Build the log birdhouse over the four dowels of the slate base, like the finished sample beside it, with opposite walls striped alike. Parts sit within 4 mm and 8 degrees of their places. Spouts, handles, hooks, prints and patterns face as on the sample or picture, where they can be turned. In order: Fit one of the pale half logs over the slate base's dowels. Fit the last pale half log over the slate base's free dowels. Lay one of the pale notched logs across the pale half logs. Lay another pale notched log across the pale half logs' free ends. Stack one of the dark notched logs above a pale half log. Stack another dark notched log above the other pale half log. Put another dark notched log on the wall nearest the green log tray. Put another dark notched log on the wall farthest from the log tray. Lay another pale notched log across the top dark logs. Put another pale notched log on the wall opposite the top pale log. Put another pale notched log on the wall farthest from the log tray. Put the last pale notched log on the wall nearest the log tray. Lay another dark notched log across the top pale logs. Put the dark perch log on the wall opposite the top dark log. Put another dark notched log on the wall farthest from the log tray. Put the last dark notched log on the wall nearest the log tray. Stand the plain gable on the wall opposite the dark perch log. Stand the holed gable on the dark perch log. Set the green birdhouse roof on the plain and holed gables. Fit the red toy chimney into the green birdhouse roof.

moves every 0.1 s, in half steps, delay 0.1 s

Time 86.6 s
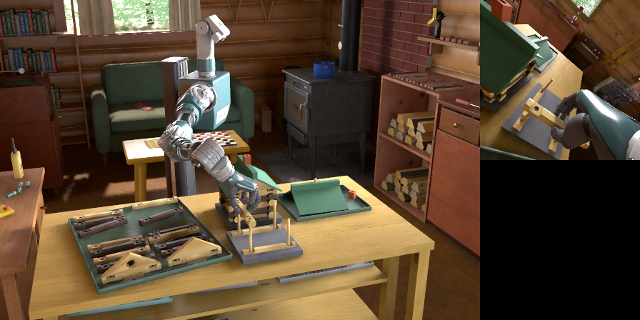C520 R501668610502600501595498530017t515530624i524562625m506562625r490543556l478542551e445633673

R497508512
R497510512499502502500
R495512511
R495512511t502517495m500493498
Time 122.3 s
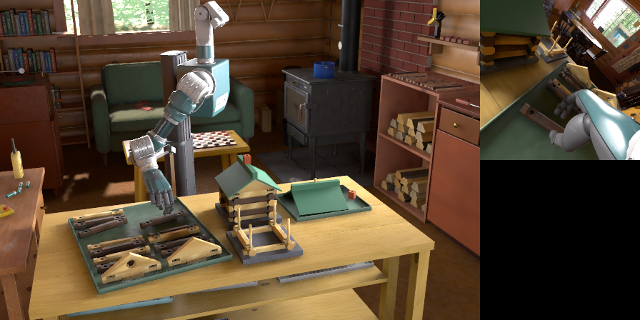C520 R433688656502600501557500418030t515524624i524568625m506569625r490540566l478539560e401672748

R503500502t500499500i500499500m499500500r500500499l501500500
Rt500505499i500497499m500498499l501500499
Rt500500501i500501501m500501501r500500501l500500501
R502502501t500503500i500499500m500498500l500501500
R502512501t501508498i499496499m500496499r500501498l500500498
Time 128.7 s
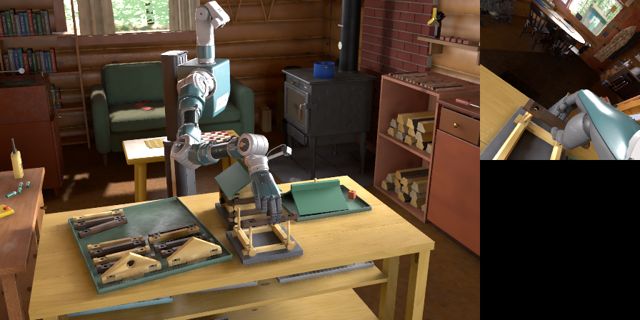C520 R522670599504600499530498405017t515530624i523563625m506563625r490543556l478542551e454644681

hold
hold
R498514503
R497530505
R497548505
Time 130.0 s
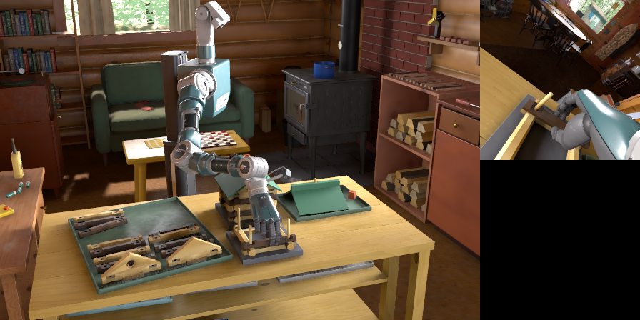C520 R521688599503600499529498404017t515531624i523563625m506563625r490543556l478542551e454651685

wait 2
Rt500507499i499496499m500496499
R499498504t499500500i499500500m500499500
Rt500499500i500501500m500501500
Rt500499500i500502500m500502500
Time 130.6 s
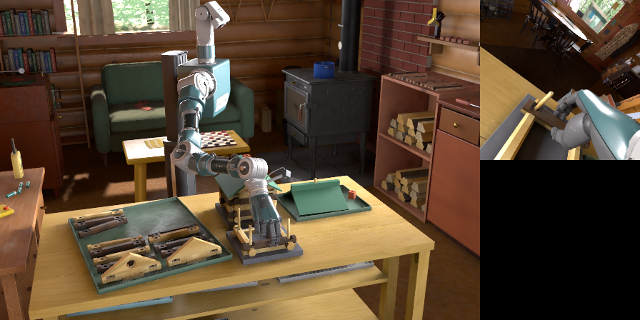C520 R521689599503600499529498404019t515529624i524564625m506563625r490543556l478542551e454651685

Rt500498500i500502500m500502500
Ri500502500m500502500
hold
R498494503i500502500m500502500r500498503l500499503
R498488503t500499500r500499503
R498470503r500498507l501498506
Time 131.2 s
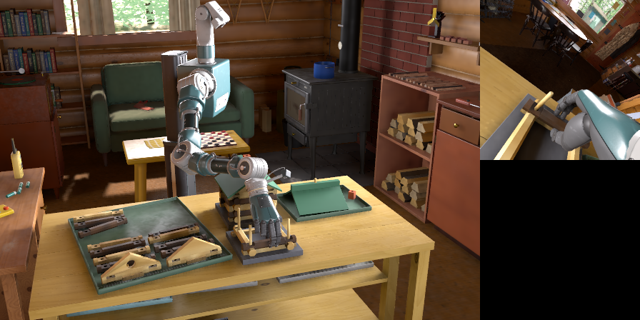C520 R521688599503600499529498404024t515527624i524567626m506567625r490542557l478541552e454651685

R497454505t500499500r500499504l500499503
R494444506l501498504
R491446506r500500502l501499503
R488450507
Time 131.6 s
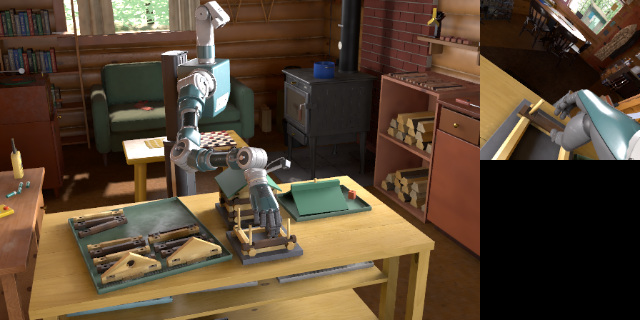C520 R521679600504600499530498404026t515527624i524568626m506567625r490541562l478539557e453648683

R482454510500498500500r500500502
R475462513r500500502l500500501
R471468512500498500500l500500501
R467476514500498500500
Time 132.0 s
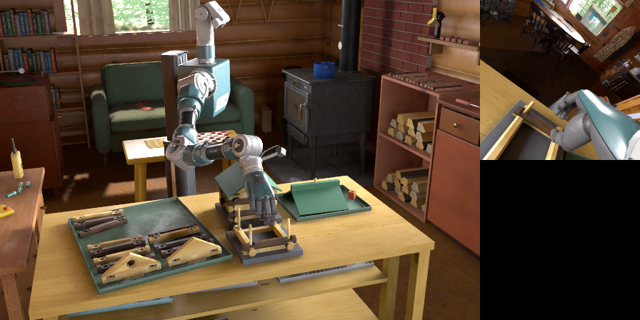C520 R517670601504600499530497405026t515526624i524568626m506567625r490541565l479539559e449646682

R461480515500496500500r500499501
R456488517502496501500
R452494519502496501500
R445502522500494500500
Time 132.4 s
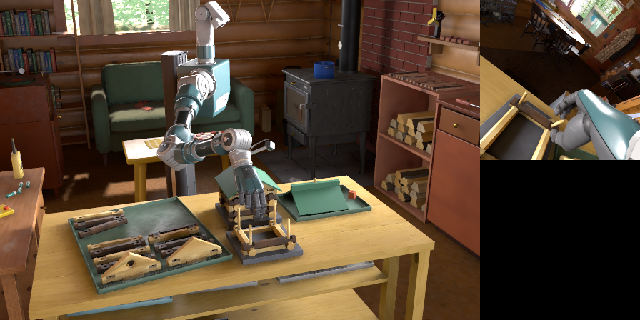C520 R507667604503600499533498406026t515526624i524568626m506567625r490540566l479539559e440645683

R437506523500494500500
R422512528502494501500
R407516533502492501500
R396518535500492500500
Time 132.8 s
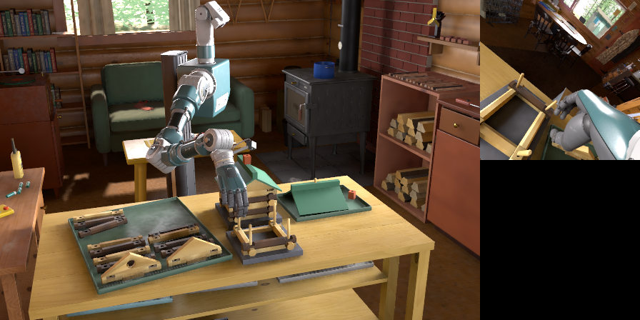C520 R494668608503600499537498407026t515526624i524568626m506568625r490540566l479539559e431649687

R394518534500492500500
R394518534501492503500e444524549
R394520534501490503500
R394520534502490501500
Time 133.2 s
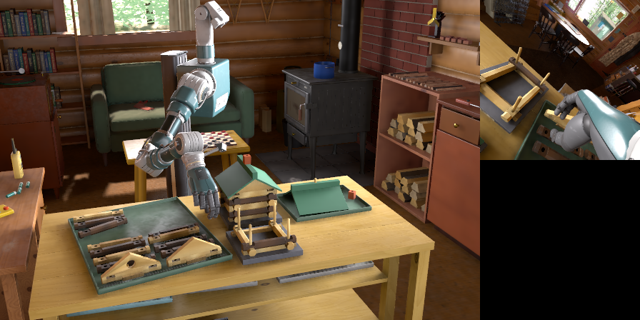C520 R472672615503600499542498409026t515526624i524568626m506568625r490540566l479539559e419657699

R394520534502492501500
R394518534502492501500
R394520534501492503500
R394520534499490502500
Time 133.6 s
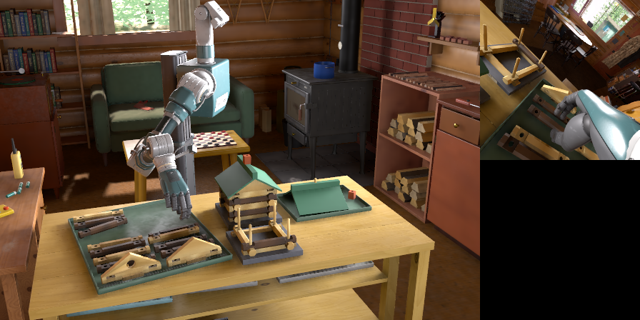C520 R449676621503600500548498412026t515526624i524568626m506568625r490540566l479539559e409662711

R397520533500490500500
R396520532502492501500
R396520532502492501500
R394520534502492501500
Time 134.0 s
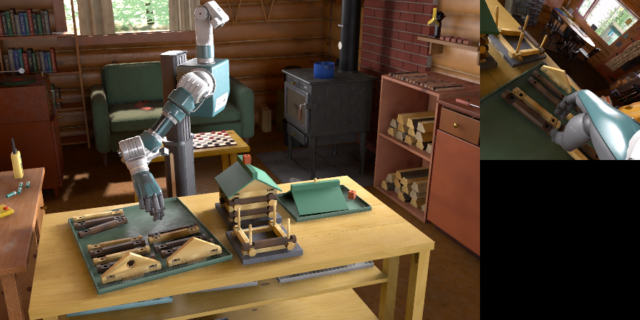C520 R427681628503600500553499415026t515526624i524568626m506568625r490540566l479539559e401663722

R397518533502492501500
R397518533501492503500
R397520533499490502500
R398520532500490500500
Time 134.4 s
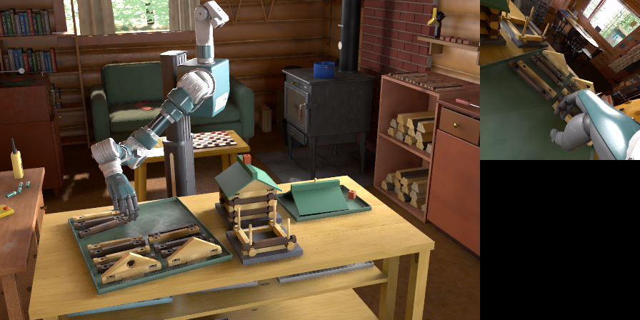C520 R402685636502600500559499420026t515526624i524568626m506568625r490540566l479539559e393661733

R407518530502492501500
R430512524
R454508516501496503500
R477506509
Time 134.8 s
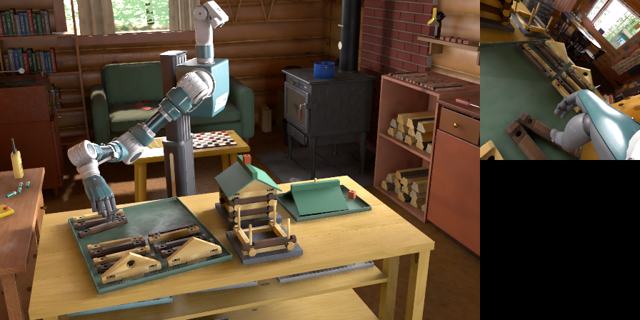C520 R386688641502600501563499422026t515526624i524568626m506568625r490540566l479539559e389658735

R492502505
R501500503500500500500
hold
hold
hold
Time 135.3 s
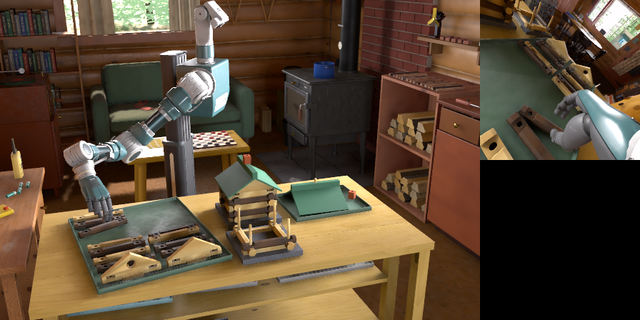C520 R385688641502600501563500423026t515526624i524568626m506568625r490540566l479539559e389657735

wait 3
R504512505
R504522505
R504530505
R503530502
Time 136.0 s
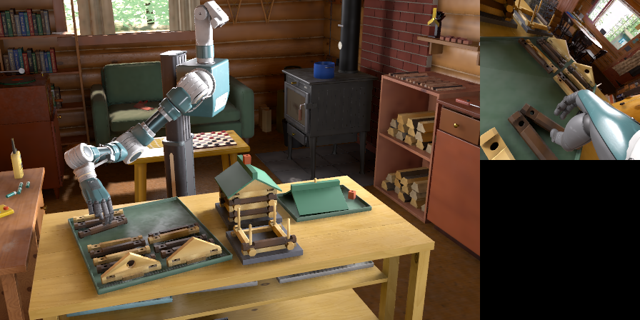C520 R385691642502600501563500423026t515526624i524568626m506568625r490540566l479539559e390658736

R503528502
R503520502498500499500
R502512504
hold
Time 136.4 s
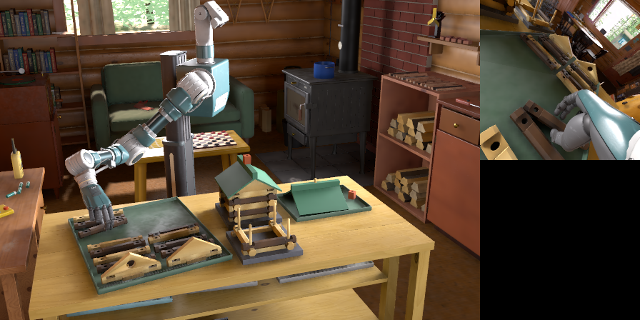C520 R385696642502600500563499423026t515526624i524568626m506568625r490540566l479539559e391660737

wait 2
Rt500504500i500494500m500495500
hold
R502502501i500494500m500495500
Rt500499500i500499500m500495500
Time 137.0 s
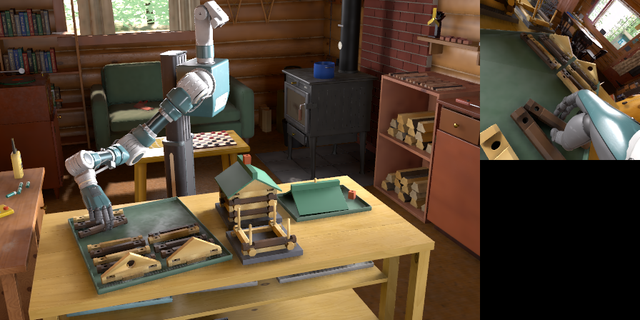C520 R385697642502600500563499423021t515528624i524564626m506564625r490540566l479539559e391660737

Rt501503499i499497499m500498499
R503500502t501510497i499495498m500497498r500501498l500501498
R503492502t502517495i499492497m500495497r500500497l501500497
R503486502
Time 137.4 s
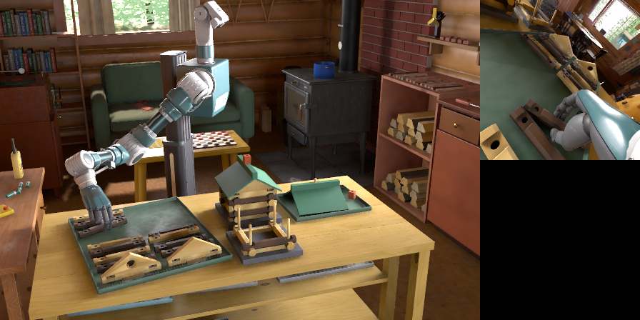C520 R385697642502600500563499423019t515528624i524562625m506562625r490540566l479539559e391660736

R503488502m499494498r500500497l501500497
Rr500500497
Rl500500498
Rr500500497l500500498
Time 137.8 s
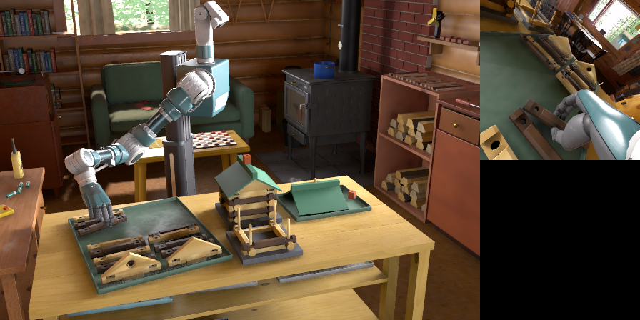C520 R385695642502600500563499423017t515530624i524562625m506562625r490540561l479539555e391660736

R503498502
R503488502r500501497l500501498e503484478
R503472502e503468478
R503458502e503454478
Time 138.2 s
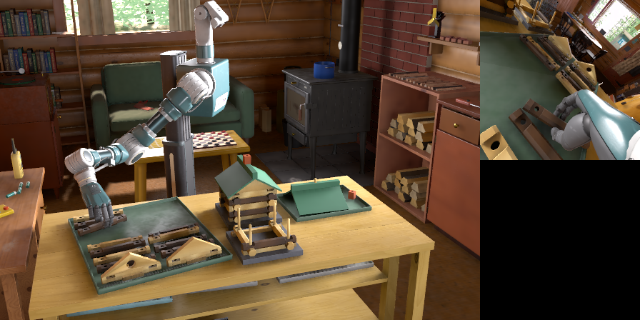C520 R385694642502600500563499423017t515530624i524562625m506562625r491540559l479540553e391659736

R503454502t501514496m500494497r499501498l500501499e503450478
R503458502e503450478
R503470502e504460479
Rr500501499l500501499
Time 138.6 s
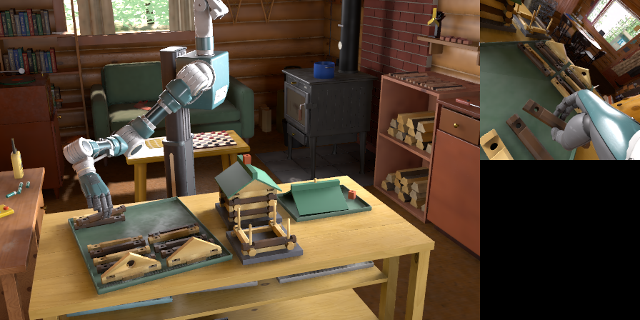C520 R385685642502600500563499423017t515530624i524562625m506562625r490541557l479541552e391650736

hold
hold
hold
hold
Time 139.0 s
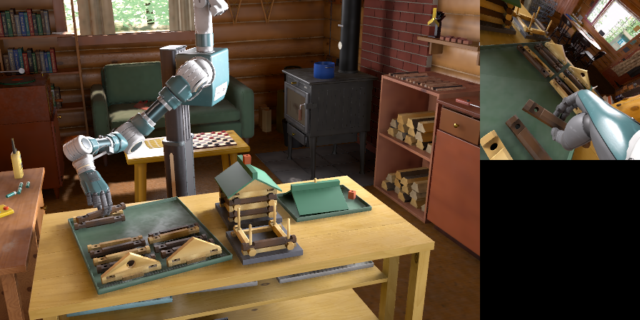C520 R385683642502600500563499423017t515530624i524562625m506562625r490542556l478542551e391648736

B500500502
B498497511
B495493526
B491488542
B488484556
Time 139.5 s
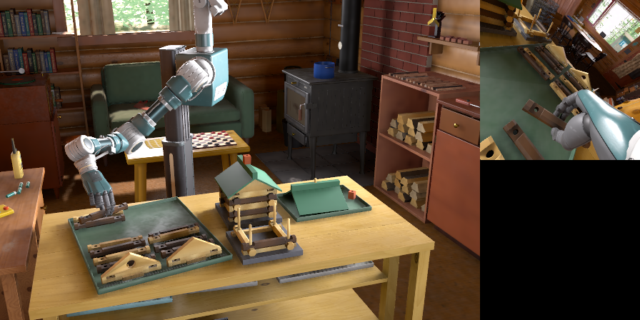C520 R389683639502600500566499425017t515530624i524562625m506562625r490542556l478542551e392648734

B487481566
B486480572
B486480573
B486480571
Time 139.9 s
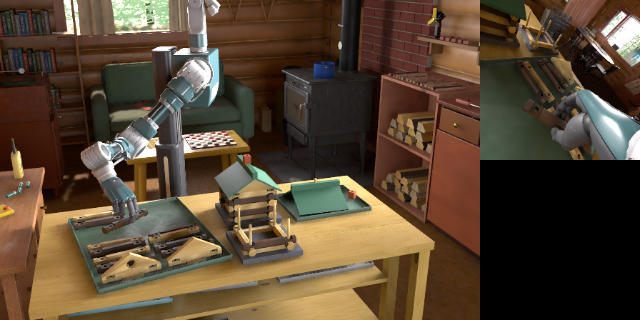C520 R412683624502600501578499438017t515530624i524562625m506562625r490542556l478542551e398648718

B488482565
B489485555
B492489542
B495493526
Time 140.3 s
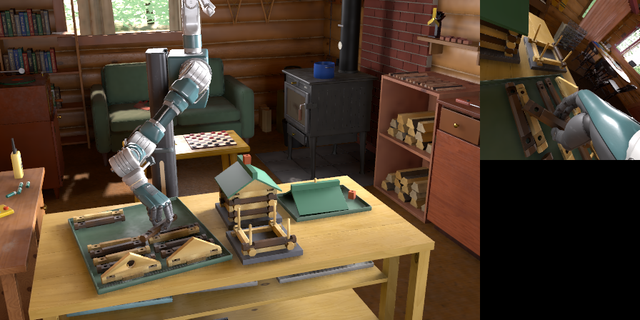C520 R439683614502600501589499454017t515530624i524562625m506562625r490542556l478542551e407648704

hold
hold
hold
hold
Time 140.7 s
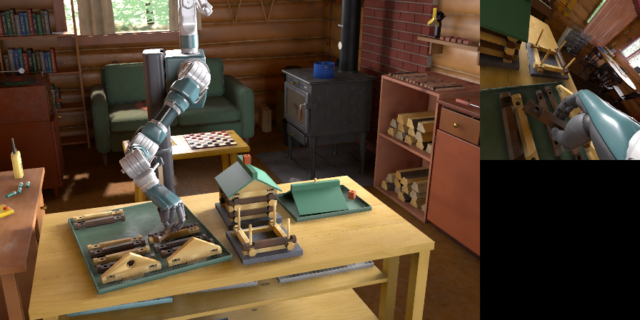C520 R445683613502600501591499458017t514530624i524562625m506562625r490542556l478542551e410648700

hold
R506486502500498500500
R511472502500494500500
R517466499500486500500
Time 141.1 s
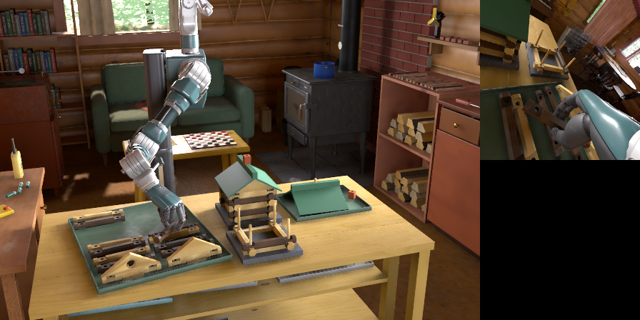C520 R446683613502600501591499458017t514530624i524562625m506562625r490542556l478542551e410648700

R525470497500478500500
R534478496499472502500
R539484495499466502500
R542488494500464500500
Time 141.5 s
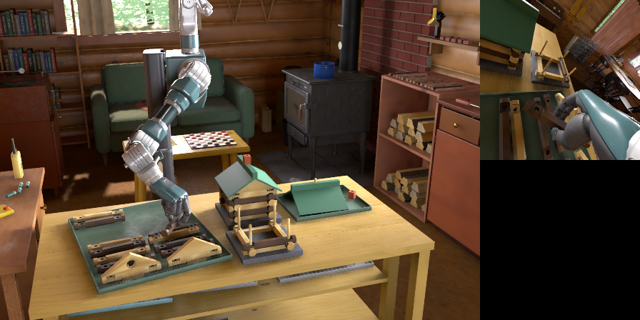C520 R450676612502600501596499472017t514530624i524562625m506562625r490542556l478542551e412644694

R545490496502462501500
R544490498500462500500
R543490499500462500500
R542490501500462500500
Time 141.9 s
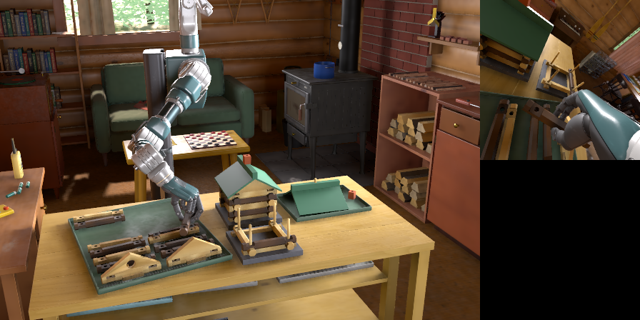C520 R460674610501600502600499502017t514530624i524562625m506562625r490542556l478542551e419637683

R542490501499462502500
R543492504499460502500
R542492506500460500500
R541490507500462500500
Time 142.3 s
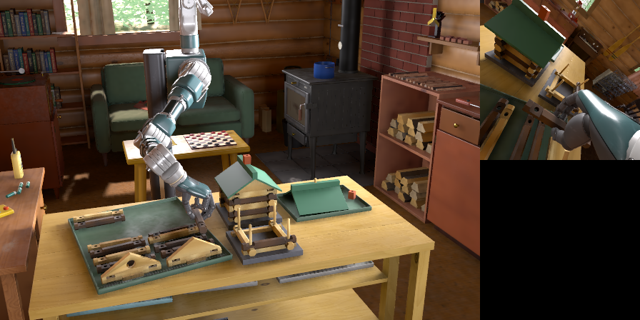C520 R467673609500600501596499527017t514530624i524562625m506562625r490542556l478542551e425633677

R539490509500462500500
R540490512500462500500
R542490513500462500500
R541490514499462502500
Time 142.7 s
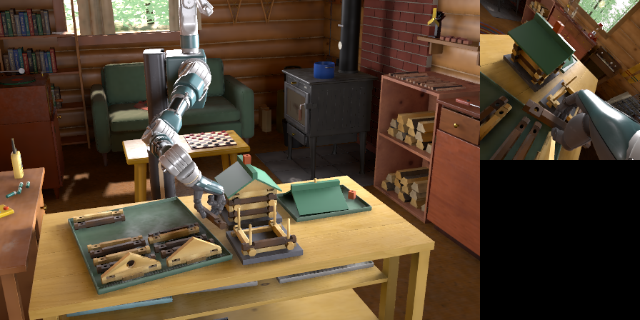C520 R475671610500600501585499552017t514530624i524562625m506562625r490542556l478542551e433628671

R540490516499462502500
R538490518502462501500
R537490520502462501500
R537490520500462500500
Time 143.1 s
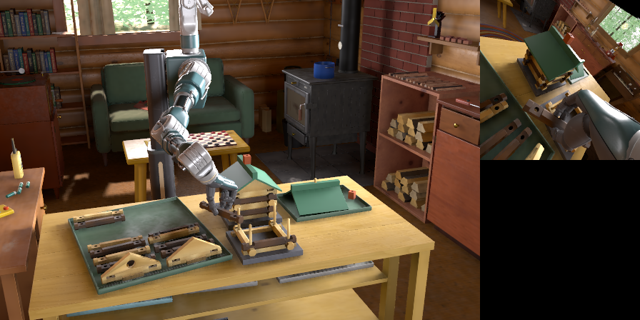C520 R483669612500600501567499574017t514530624i524562625m506562625r490542556l478542551e443623667

R538490522500460500500
R536490526500462500500e548460481
R535490527500462500500
R532490528500462500500
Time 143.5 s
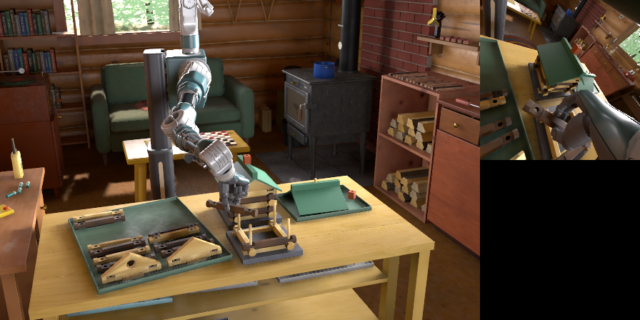C520 R491667615500600501544499590017t514530624i524562625m506562625r490542556l478542551e451617665

R535490530501462498500e544468491
R534490532502462501500t502515496i498492498m500494498r500501500
R531490532502462501500
R532490535501462498500
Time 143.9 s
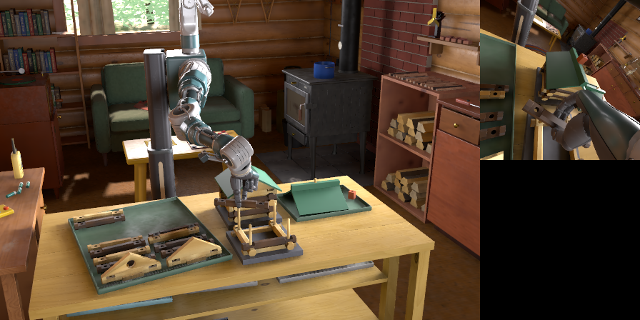C520 R498665619499600501518500598017t514530624i524562625m506562625r490542556l478542551e457612663

R531492537501462498500
R528494537500462500500
R527496536500464500500
R521504533502468501500
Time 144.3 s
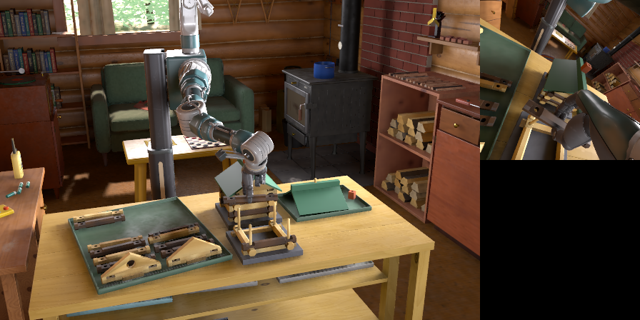C520 R506664624500600500490500600017t515530624i524562625m506562625r490543556l478542551e462609662

R516512527502476501500
R509518523500484500500
R502522518500492500500e514494500
R497516512500496500500e512492500
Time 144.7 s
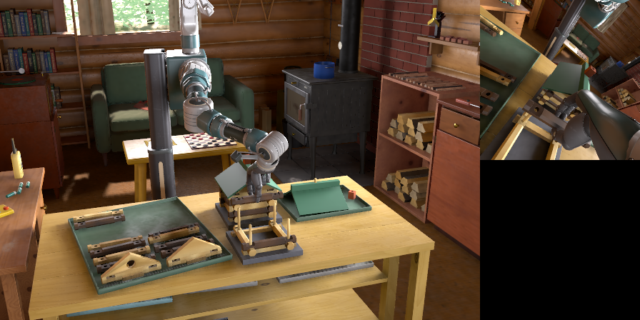C520 R510667628499600501471499596017t515530624i524562625m506562625r490543556l478542551e467606662

R496504509
hold
hold
hold
